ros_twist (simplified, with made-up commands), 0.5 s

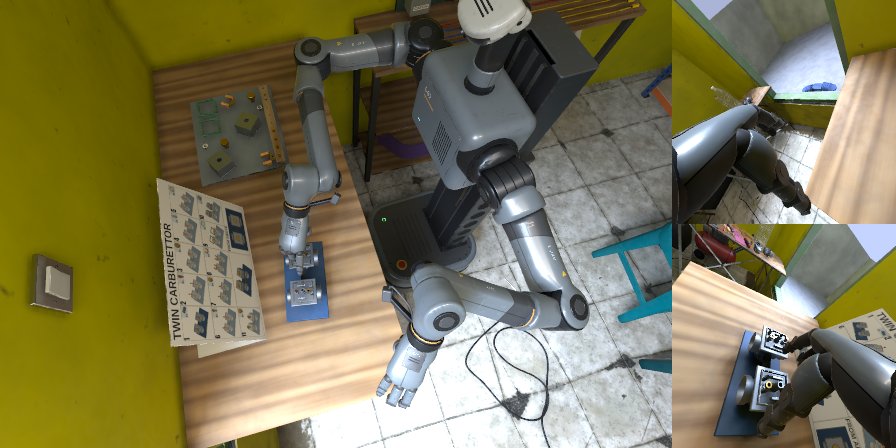R 546 164 129, 1 0 -100, 54 84 1, 70, tips 17 -12 122, 29 105 124, 6 44 75, -13 40 66. L 423 509 238, 1 0 -100, -64 -77 0, 96, tips 17 13 122, 29 -106 123, 6 -107 125, -18 -107 121. Base. Camera 523 502 1064, -8 -38 -92, -96 29 -3

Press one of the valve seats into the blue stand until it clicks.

right_twist: {linear: {x: -0.041, y: -0.057, z: 0.011}, angular: {x: 0.00, y: 0.00, z: -0.34}}
right_gripper: {position: 0.046}
right_thumb: {thumb_x: 0.000, thumb_y: 0.029, thumb_z: 0.004}
right_index: {index_x: -0.003, index_y: -0.038, index_z: 0.001}
right_middle: {middle_x: 0.000, middle_y: 0.000, middle_z: 0.000}
right_ring: {ring_x: 0.000, ring_y: 0.000, ring_z: 0.000}
left_twist: {linear: {x: 0.000, y: 0.000, z: 0.000}, angular: {x: 0.00, y: 0.00, z: 0.00}}
left_gripper: {position: 0.096}
left_thumb: {thumb_x: 0.000, thumb_y: 0.000, thumb_z: 0.000}
left_index: {index_x: 0.000, index_y: 0.000, index_z: 0.000}
left_middle: {middle_x: 0.000, middle_y: 0.000, middle_z: 0.000}
left_ring: {ring_x: 0.000, ring_y: 0.000, ring_z: 0.000}
cmd_vel: {linear: {x: 0.000, y: 0.000}, angular: {z: 0.000}}
